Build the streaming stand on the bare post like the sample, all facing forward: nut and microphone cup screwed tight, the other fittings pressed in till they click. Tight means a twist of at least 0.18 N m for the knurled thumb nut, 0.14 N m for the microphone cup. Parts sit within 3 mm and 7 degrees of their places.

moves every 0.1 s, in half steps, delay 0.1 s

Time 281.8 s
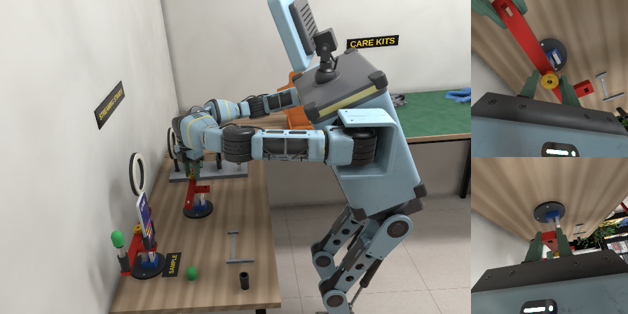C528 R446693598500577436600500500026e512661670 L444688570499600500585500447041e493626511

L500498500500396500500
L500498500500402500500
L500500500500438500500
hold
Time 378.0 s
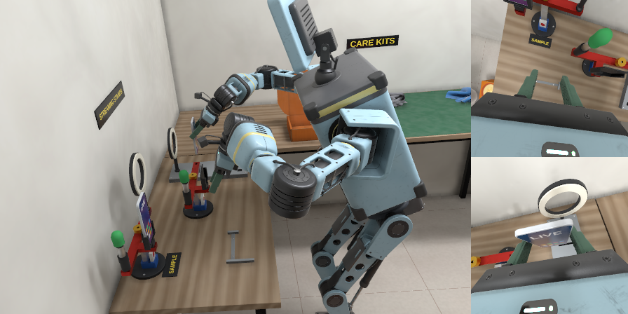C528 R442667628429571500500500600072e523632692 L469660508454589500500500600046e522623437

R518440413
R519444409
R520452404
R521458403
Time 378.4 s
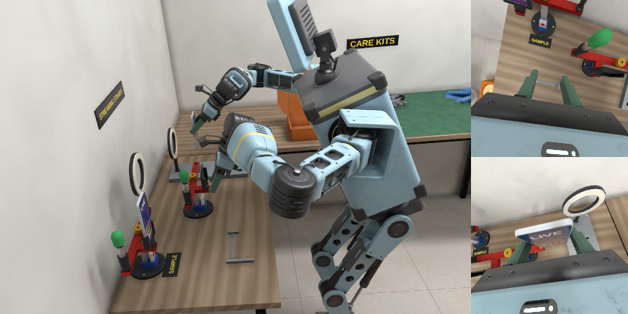C528 R446654608429571500500500600072e511627680 L469660508454589500500500600046e522623438

R521464403
R520466400
R521468398
R521470398
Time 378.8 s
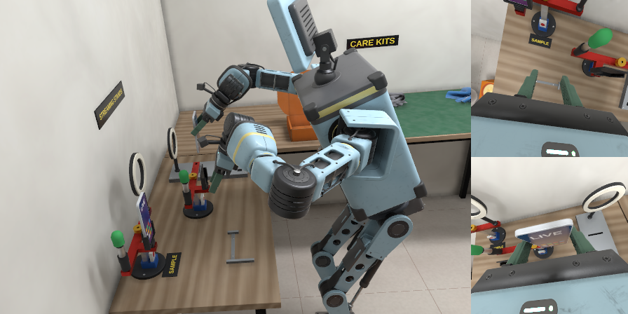C528 R450647586429571500500500600072e501621661 L469660508454589500500500600046e522623438

R521474398498498499500
R523478397
R522486401
R520498407
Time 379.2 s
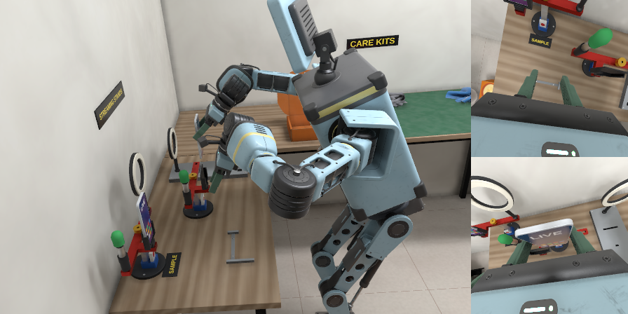C528 R455642564430571499500500600072e495616641 L469660508454589500500500600046e522623438

R515512433
R508522460
R503518485
hold
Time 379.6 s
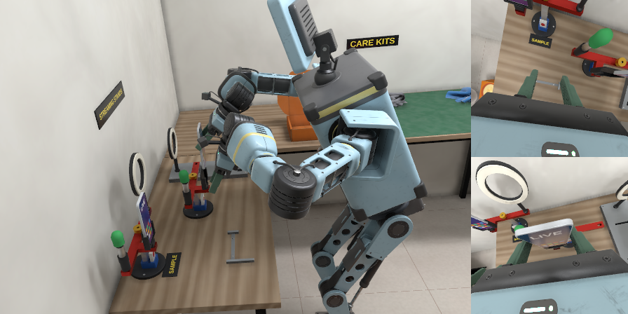C528 R457646554429571500500500600072e494617631 L469660508454589500500500600046e522623438

R502500501
hold
hold
hold
hold
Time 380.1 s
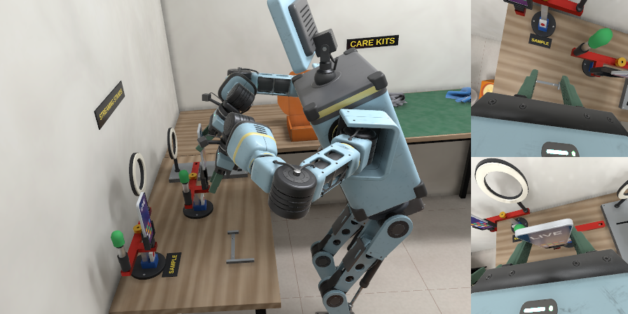C528 R457646554429571499499501600072e494617631 L469660508454589500500500600046e522623437

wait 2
R492512497502502501500
R485526497
R489530498503500499500
R496526499
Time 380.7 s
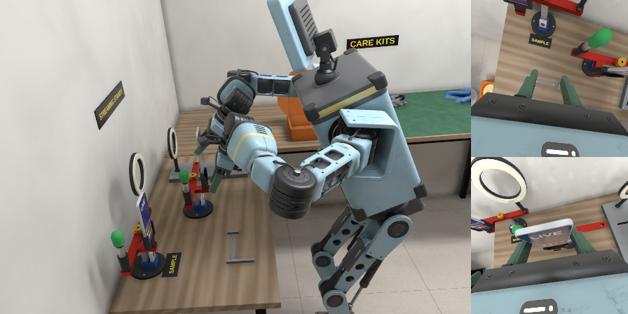C528 R456651554430571501500499600072e494619630 L469660508454589500500500600046e522623437

R499520502
R499518502
hold
R498504499
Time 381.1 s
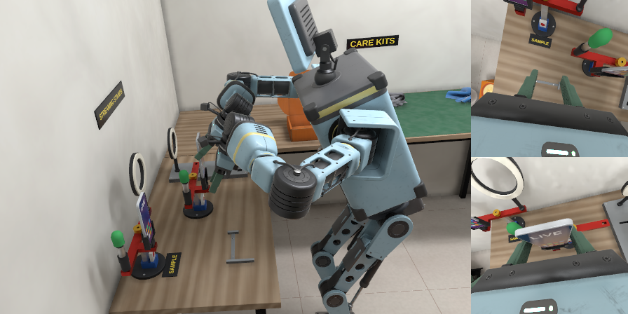C528 R455654554430571501500499600072e494621630 L469660508454589500500500600046e522623437

hold
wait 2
R499516502
R499530502
R497536501
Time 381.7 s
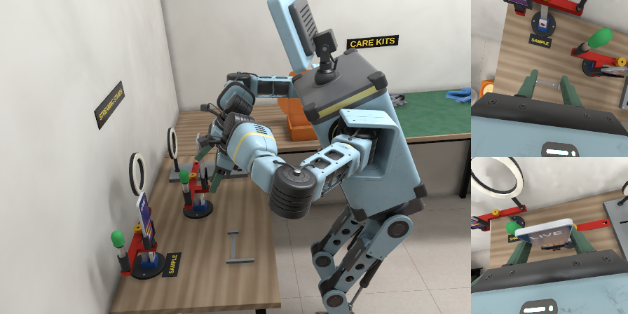C528 R456657554430571501500499600072e493623631 L469660508454589500500500600046e522623437

R498530499
R497524501
R497516501
R497508501
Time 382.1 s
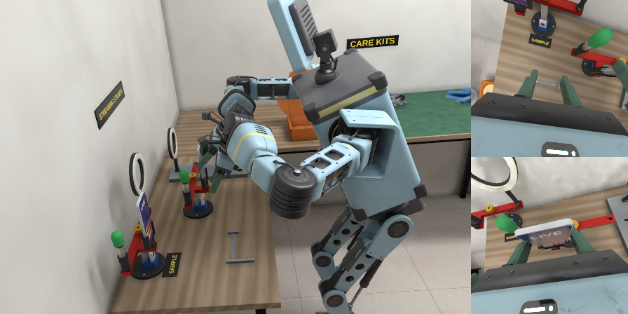C528 R456662554430571501500499600072e493625631 L469660508454589500500500600046e522623437

hold
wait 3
R500500500500500500500
hold
hold
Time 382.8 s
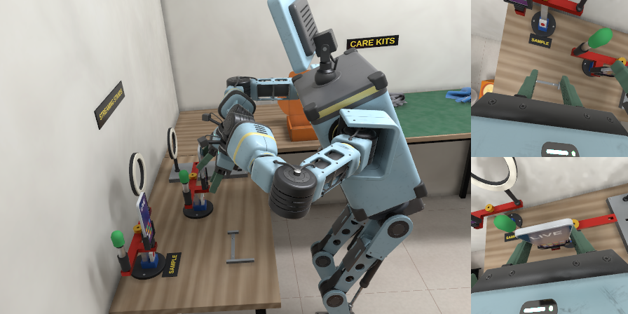C528 R456663554430571500500499600072e493626631 L469660508454589500500500600046e522623438

hold
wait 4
R500500500500500500518
hold
hold
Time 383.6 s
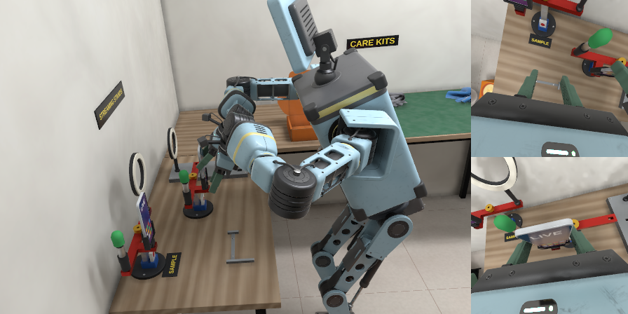C528 R456663554430571500500499600081e493626631 L469660508454589500500500600046e522623438

hold
hold
hold
hold
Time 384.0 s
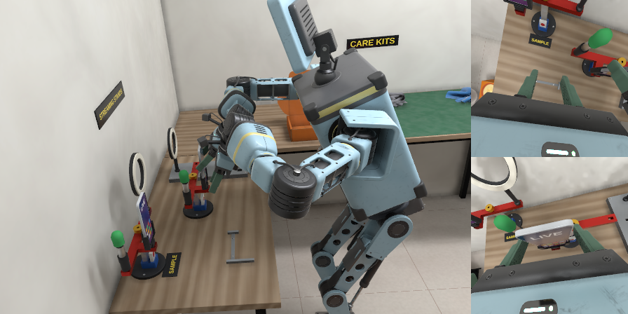C528 R456663554430571500500499600090e493626631 L469660508454589500500500600046e522623438

hold
R519492501502502501500
R539484500
R550476498
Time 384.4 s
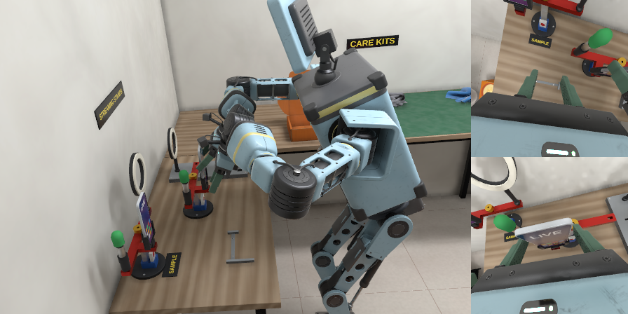C528 R458662554429571501500499600090e493624630 L469660508454589500500500600046e522623438

R552474502e505454496
R557476515e509432511
R561480535500500500460e513430526
R539500563498500499460e512466557
